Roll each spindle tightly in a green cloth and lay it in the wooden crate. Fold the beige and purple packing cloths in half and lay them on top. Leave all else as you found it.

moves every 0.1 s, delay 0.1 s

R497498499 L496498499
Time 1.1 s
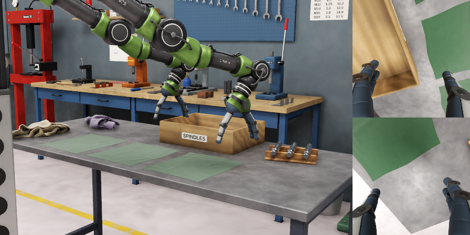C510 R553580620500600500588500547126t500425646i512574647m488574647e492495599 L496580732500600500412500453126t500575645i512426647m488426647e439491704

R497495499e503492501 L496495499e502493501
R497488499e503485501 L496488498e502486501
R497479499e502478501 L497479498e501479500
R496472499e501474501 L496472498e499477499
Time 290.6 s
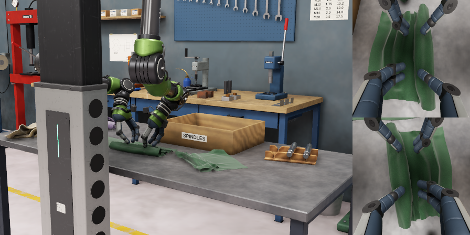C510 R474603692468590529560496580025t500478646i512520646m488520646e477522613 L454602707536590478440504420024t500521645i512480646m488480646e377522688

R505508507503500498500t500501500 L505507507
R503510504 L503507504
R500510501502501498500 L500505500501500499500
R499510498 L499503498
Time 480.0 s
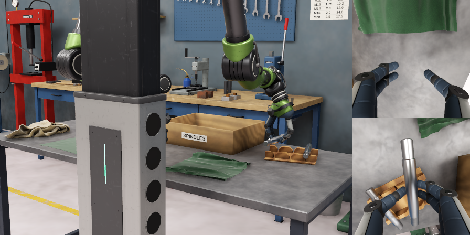C510 R598591664493599509428489568017t500483644i512518646m488518646e550518595 L482598658513598518441522422052t500535645i512466647m488466647e420518609

R469501483504520504500
R469501483504520504500
R469501483504520504500
R469502484504520504500
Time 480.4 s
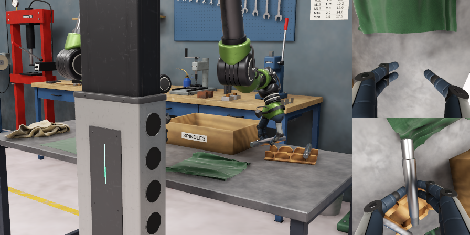C510 R588592659491598515445482582017t500483644i512518646m488518646e546521588 L482598658513598518441522422052t500535645i512466647m488466647e420518609

R468502484504520503500
R466502484503520502500
R464502483502520501500
R464502484501520500500
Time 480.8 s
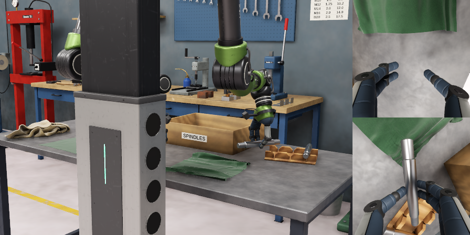C510 R578594654492597522466477591017t500483644i512518646m488518646e542523580 L482598658513598518441522422052t500535645i512466647m488466647e420518609

R464503484501520500500
R465503484501521500500
R465503484501521501500
R464503483501521501500
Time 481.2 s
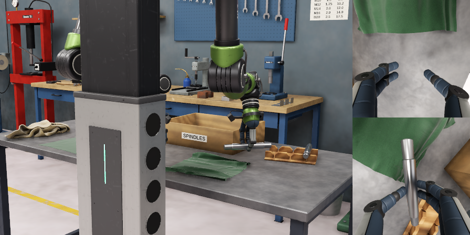C510 R566595649498597524487476596017t500483644i512518646m488518646e537524572 L482598658513598518441522422052t500535645i512466647m488466647e420518609

R464503484501520501500
R464502484501520500500
R464503484501520500500t500527486i500476489m500476488
R465503483501520500500
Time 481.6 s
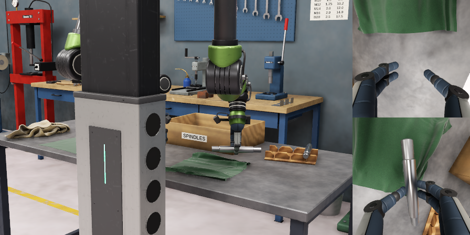C510 R556597645503597525507475597017t500483644i512518646m488518646e535525565 L482598658513598518441522422052t500535645i512466647m488466647e420518609

R464503483500520501500
R463503482498519502500
R462504482496517503500
R461505481495516503500
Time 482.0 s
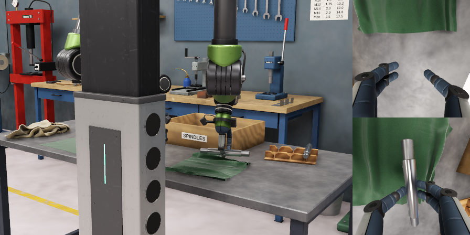C510 R545598640508597524529474592017t500483644i512518646m488518646e534524558 L482598658513598518441522422052t500535645i512466647m488466647e420518609

R463505482495514503500
R466505483495513503500
R473503486496510503500
R479502489497508502500
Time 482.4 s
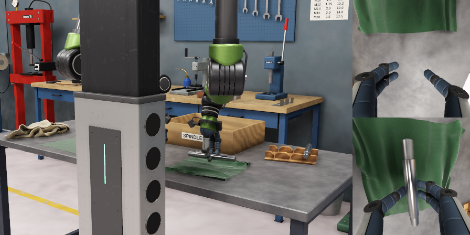C510 R531601633509598516547481586017t500483644i512518646m488518646e535524555 L482598658513597518441522422052t500535645i512466647m488466647e420518609

R487500493
hold
hold
hold
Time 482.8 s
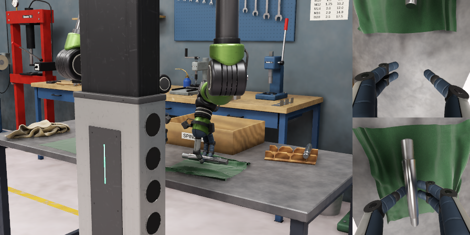C510 R526602631509599513553484583017t500483644i512518646m488518646e535524554 L482598658513597518441522422052t500535645i512466647m488466647e420518609

hold
hold
R500498500
R500499501
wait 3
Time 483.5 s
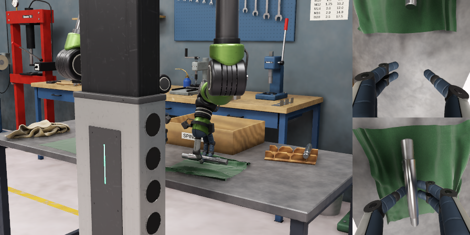C510 R526602631509599513553484583017t500483644i512518646m488518646e535524554 L482598658513597518441522422052t500535645i512466647m488466647e420518609

hold
R498501500498500501500
R497505500497499502500
R498510501495499504500
R499512500494499504500
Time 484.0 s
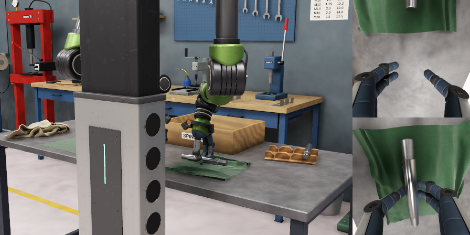C510 R526603631507599511553487584017t500483644i512518646m488518646e535524556 L482598658513597518441522422052t500535645i512466647m488466647e420518609

R500512500493500504500
R500510500494500504500
R500507500495500503500
R500505500t500528485i500478490m500477490
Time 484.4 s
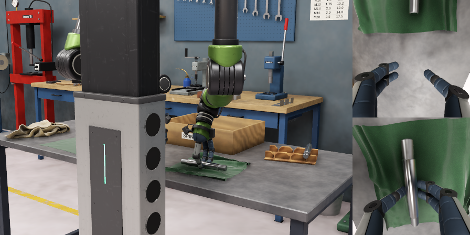C510 R525607631503600504553495584017t500483644i512518646m488518646e535524561 L482598658513597518441522422052t500535645i512466647m488466647e420518609

hold
hold
hold
hold
hold
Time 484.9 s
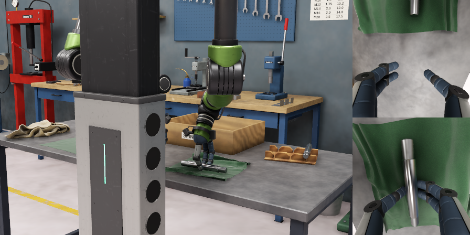C510 R525609631502600502553497585017t500483644i512518646m488518646e535525564 L482598658513597518441522422052t500535645i512466647m488466647e420518609

R500500499t500525487i500480491m500480491
Rt500512494i500490496m500490496
Rt500497500i500502500m500503500
Rt500491502i500507501m500507501
Rt500490502i500507501m500507501
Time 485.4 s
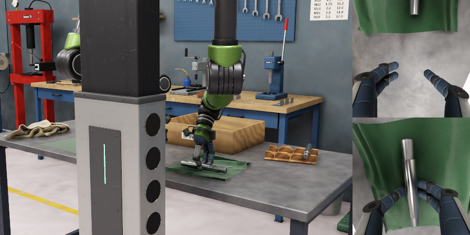C510 R525609631502600502553497585021t500481644i512519646m488520646e535524564 L482598658513597518441522422052t500535645i512466647m488466647e420518609

Rt500491501m500506500
Rt500495501m500502500
Ri500501500
hold
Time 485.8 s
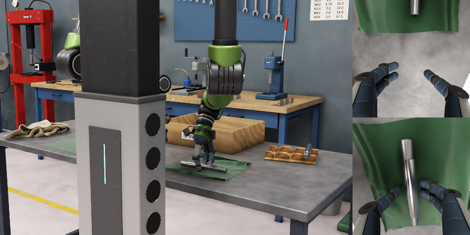C510 R526609631502600502553497585035t500473645i512525647m488525647e535524564 L482598658513597518441522422052t500535645i512466647m488466647e420518609

Rt500498500
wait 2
R499497499
R499494499501500499500
R499488499503500498500t500500501
R499484499506500497500t500502500
R500483499507500496500
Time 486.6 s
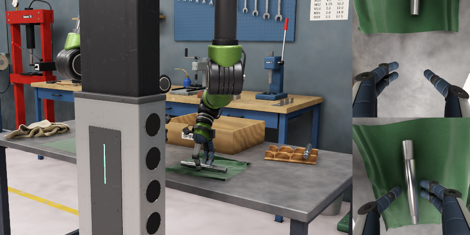C510 R525607631502600503553496585036t500472646i512525647m488525647e535525562 L482598658513597518441522422052t500535645i512466647m488466647e420518609

R500484498508500495500
R500487499506500496500
R499491498505500497500
hold
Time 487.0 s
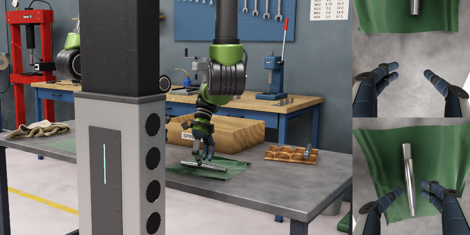C510 R525602631507599511553487584034t500474646i512526647m488525647e535524556 L482598658513597518441522422052t500535645i512466647m488466647e420518609

R500498499
hold
hold
R501499496t500499500m500501500 L501500496t500495500i500505500m500505500
R503499491 L503501492499499500500
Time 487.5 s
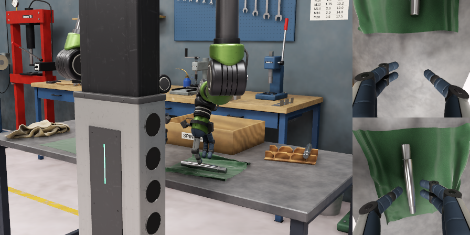C510 R525601631508599513553484584034t500474646i512526647m488525647e535524555 L482598658513597518441522422052t500535645i512466647m488466647e420518609

R506499485 L505502487499499501500i500505500m500505500
R508499479 L508502483498498502500t500495500i500505500m500505500
R510499474 L510503479498498502500t500495500i500506500m500505500
R511498472 L511503476497498502500t500498500i500502500m500502500
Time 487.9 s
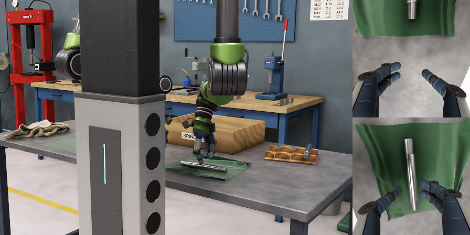C510 R527601628508599513553484584036t500473646i512526647m488526647e535524551 L483598654512598517442521421041t500530645i512471647m488471647e418518611

R512499471499500500500 L512504474497498502500t500491498i500507498m500507498
R512501472 L514504473496498502500t500497499i500503499m500503499
R512502473498500501500 L516505473496498502500t500490497i500508498m500508498
R512503474498500501500 L518505473497498501500t500503501i500499501m500499501
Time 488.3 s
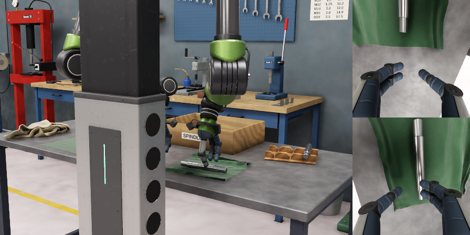C510 R531601618508599513553485584036t500473646i512526647m488526647e535522542 L487600646509599514444517419028t500523644i512477646m488477646e417519616

R513504475498500502500 L518505473497498501500m500498501
R513504476498500501500 L517506473497497502500i500496501
R512505477497500501500 L517506475496497502500
R510505480497500501500 L514506478496498502500
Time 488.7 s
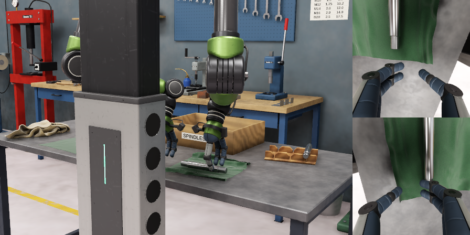C510 R535602610506599511553488584036t500473646i512526647m488526647e532520537 L493601638507599512445514417031t500525645i512477646m488477646e419520622

R507508486497500502500 L510508485496499502500
R504509492497500502500 L506509492496500502500
R502508497 L502508497
R500504499498500501500
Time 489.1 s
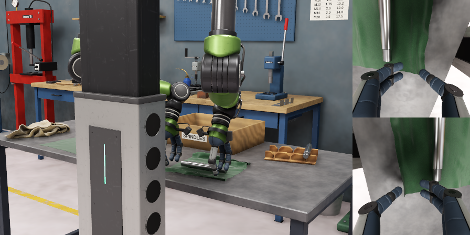C510 R538604605504600508553491584036t500473646i512526647m488526647e529520535 L496604632504600508447509416032t500525645i512476646m488476646e423521625

L500501500499500500500
hold
hold
R500503499498500501500 L500503500498500501500
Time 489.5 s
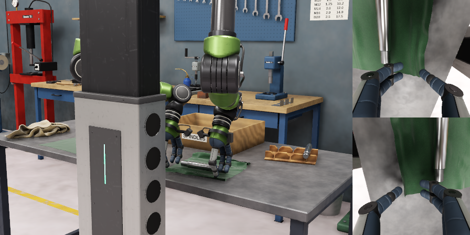C510 R538605605503600506553493584036t500473646i512526647m488526647e529520536 L497605632504600506446507416032t500525645i512475646m488476646e424522625

R500507499497500502500 L500507500497500502500
R500509499497500502500 L500510500497500502500
R499510500498500501500 L500510500
R499508500 L500508500
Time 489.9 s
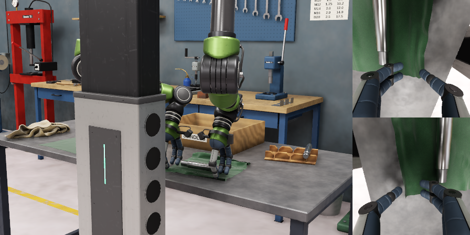C510 R538607604502600504553496585036t500473646i512526647m488526647e529521538 L497607632502600503446504416032t500525645i512475646m488476646e426522625

R499506500 L499506500
R500504499
L499502499
hold
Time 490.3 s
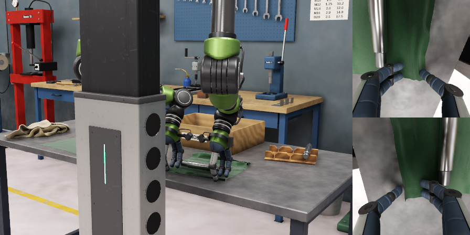C510 R537609605502600503553497585036t500473645i512526647m488526647e530521540 L497609632502600503446503416032t500525645i512475646m488476646e427522625

R500502500
hold
Lt500502501
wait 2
R501502501t500504501i500494500m500495500 L500502501t500497501i500505500m500505500
R501502502 L501502502
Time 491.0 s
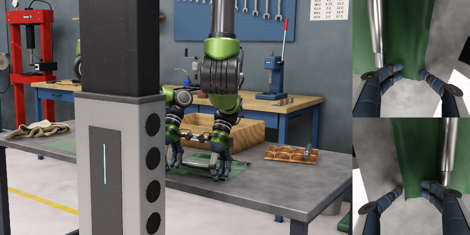C510 R537609604501600502553498585035t500473645i512525647m488526647e530521540 L497609632502600502446503416031t500525645i512475646m488476646e427522625

R502502503t500504500i500494500m500495500 L501502503t500496500
R503502504t500506500i500494500m500495500 L502502503t500495500i500505500m500505500
R503502505t500506500i500494500m500495500 L502502504i500505500m500505500
R503502505i500494500m500495500 Lt500496500i500505500
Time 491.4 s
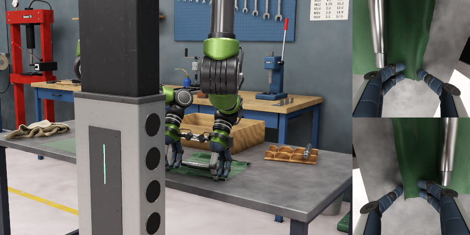C510 R538609605501600502553498585027t500476646i512519647m488521647e530521540 L497609632502600502446503416022t500520645i512481646m488481646e428522625

R503502505t500505500i500494500m500495500 L502501504t500497501i500505500m500505500
R503502504t500506500i500494500m500495500 Lt500497501i500505500m500505500
R503502504i500494500m500495500 L502501503t500497501i500505500
R502502503t500505500i500494500m500495500 L502502503t500496500i500505500m500505500
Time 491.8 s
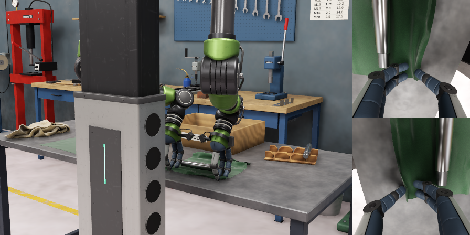C510 R538609606501600502553498585015t500481646i512512647m488515647e530522542 L498609633502600503446503416011t500515645i512486647m488487647e428523625

R502502504t500505500i500494500m500495500 L502502504t500496500i500505500m500505500
R502502504t500505500i500494500m500494500 Lt500496500i500505500m500505500
R503502504t500505500i500494500m500494500 L502501503t500497501i500505500m500505500
Rt500505500i500495500m500494500 L501501503t500497501i500505500m500505500
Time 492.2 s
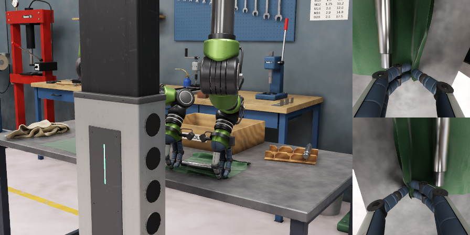C510 R539609607501600502553497585003t500487645i512505647m488509647e530522542 L498609634502600503446503416001t500510645i512492647m488492646e429523625

Rt500505500m500494500 Lt500497501i500505500m500505500
R501502501t500505500m500494500 Lt500496500i500506500m500505500
Rt500506500 Lt500496498i500504498m500503498
Rt500505498i500496498m500496498 Lt500488494i500511495m500510495
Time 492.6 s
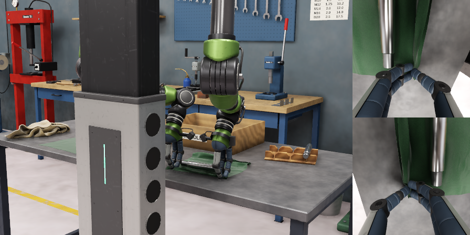C510 R540609608501600502553497585000t500490646i512502647m488504647e530522543 L499609635502600503446503416000t500508646i512495648m488495647e430523625

Rt500513494i500490495m500490495 Lt500481490i500516492m500516492
Rt500520489i500484491m500483491 Lt500479489i500517491m500517492
Rt500522488i500483491m500482491
R500502500m500482491
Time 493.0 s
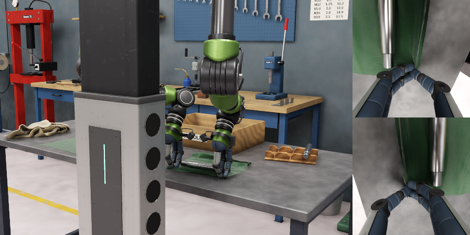C510 R540609608502600502553497585000t500491646i512501647m488503647e530522543 L499609635502600503446503416000t500506645i512497647m488497646e430523625

hold
hold
R501499501501500500500 L499499499
R501497502502500499500 L499496499501500499500
R502494503503500498500 L499493500503500499500
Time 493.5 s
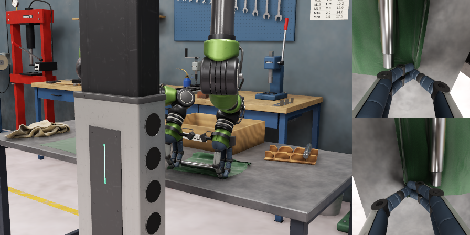C510 R540609608502600503553497585000t500492645i512500647m488503647e530522543 L499609635502600503446503416000t500505645i512497647m488498646e430523625

R502491503503500498500 L500491501503500498500
R502491502503500498500 L501492502503500498500
R501493502 L501494502
L500496501502500499500
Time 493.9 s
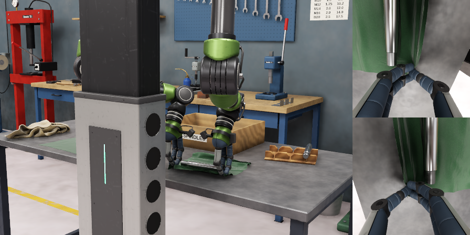C510 R541606609504600506553493584000t500492645i512500647m488503647e530522542 L499606635504600506447507416000t500504644i512497647m488500646e428522625

hold
hold
hold
R501495500502500499500 L500496500501500499500
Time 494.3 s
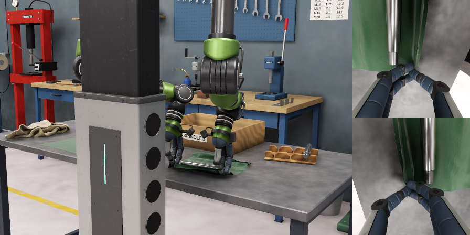C510 R541606610504600507553492584000t500492645i512500647m488503647e530522541 L499606636505600507447508416000t500504644i512497647m488500646e427522625

R501490501503500498500 L500491500503500498500
R501485501505500497500 L500485500505500497500
R501482503506500496500 L501481502506500496500
R503480505507500495500 L503480505507500496500
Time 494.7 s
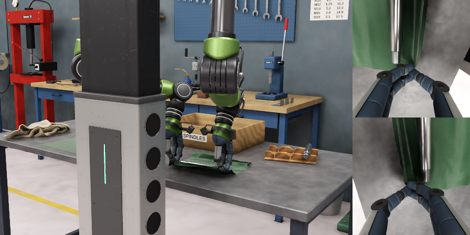C510 R541603610506599510553488584000t500492645i512500647m488503647e529521539 L499603636507599510447512416000t500504644i512497647m488500646e425522625

R506479509507500495500 L505480509507500496500
R509481514506500496500 L509482514506500496500
R512486518505500497500 L511485519505500497500
R514494522 L514493522
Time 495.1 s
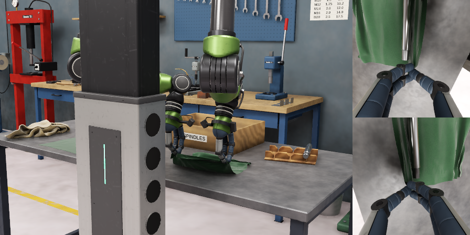C510 R543596614511598517552479583000t500492645i512500646m488503647e529520536 L501596639511598518448521417000t500504644i512497647m488500646e422521625

R515501524500500500500 L515501524500500500500
R515510523496500502500 L515510523497500502500
R513517521494500504500 L513517521494500504500
R511521517493500504500 L511521517493500505500
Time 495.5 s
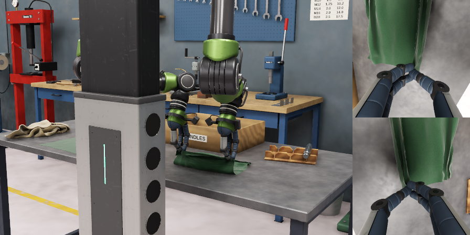C510 R548597621511598517552480583000t500492645i512500646m488503647e529522543 L506597647511598517448520417000t500504644i512497647m488500646e428522624

R508523514492500505500 L508523514492500505500
R506522509493500504500 L506522509493500505500
R503520506493500504500 L503520506494500504500
R501515502495500503500 L502516503495500503500
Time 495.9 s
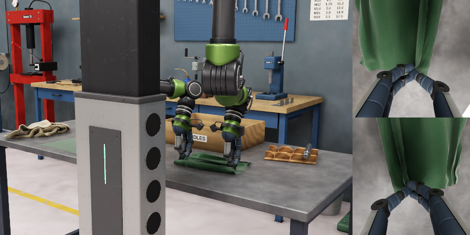C510 R551604625506599509553490584000t500492645i512500647m488503647e532524555 L509604651505599508447510416000t500504644i512497647m488500646e438524627

R500511500496500503500 L500512501496500502500
R500507499
L498503498499500501500
hold
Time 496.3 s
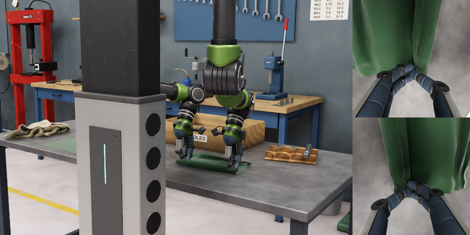C510 R551608626503600504553495585000t500492645i512500647m488503647e533524560 L509608652503600504446505416000t500504644i512497647m488500646e443524629

hold
R499500499
hold
R500500500t500518491i500487493m500485492 L500501500t500485492i500513493m500510494
R501500501t500506495i500500497m500497496 L501501502t500498497i500502497m500499498
R502500503t500493499i500514500m500511499 L502500504t500512500i500488499m500486500
R503500505t500487500i500519500m500516499 L503500505t500517501i500484500m500483501
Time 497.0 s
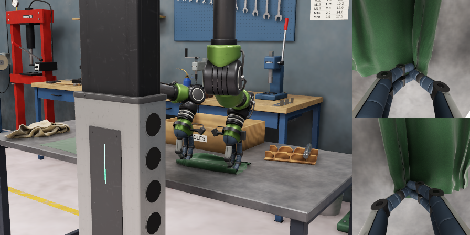C510 R551608626502600504553495585000t500492645i512500647m488503647e534524561 L509608651503600504446505416000t500504644i512497647m488499646e443524629

R503497505501500499500t500485502i500519501m500517501 L503497505501500499500t500516502i500484501m500484501
R502494504502500498500t500490502i500511501m500510501 L502494503502500499500t500512502i500491501m500490501
R500490502504500497500t500494501i500504500 L501490501504500498500t500508501
R499486500505500497500 L500486499505500497500t500505501
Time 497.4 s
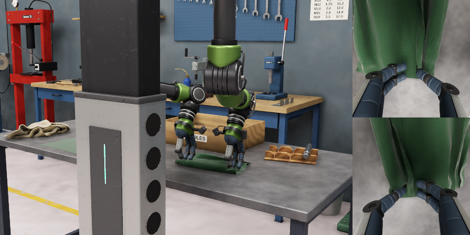C510 R552608628503600505553495585020t500480645i512518646m488518646e534525562 L510608653503600504446505416018t500519645i512482646m488483646e444525629

R499483499506500496500 L499483499506500496500
R499483498506500496500 L499483498507500496500
R499486498505500497500t500502500 L498486498506500496500t500497500
R499491499504500498500
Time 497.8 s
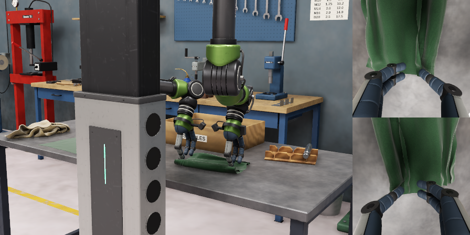C510 R552603628507599511553487584026t500477646i512520646m488520647e533524557 L510603654507599511447513416026t500524646i512481646m488481646e440524627

Rt500503500
hold
Rt500501500
Lt500499500
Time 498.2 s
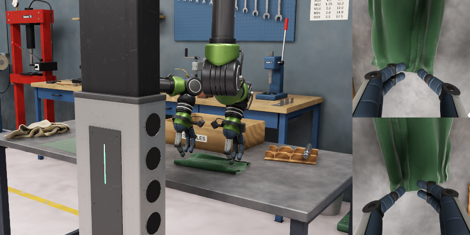C510 R552601628509599514553483583023t500479646i512520646m488520647e532524554 L510601653509599514447517417023t500521646i512481646m488481646e437524626

R499500499t500496500i500504500m500504500
R495499500t500489500i500510500m500510500 L495499500
R490499502t500490500 L490498501
R483498504m500507500 L482497503501500500500
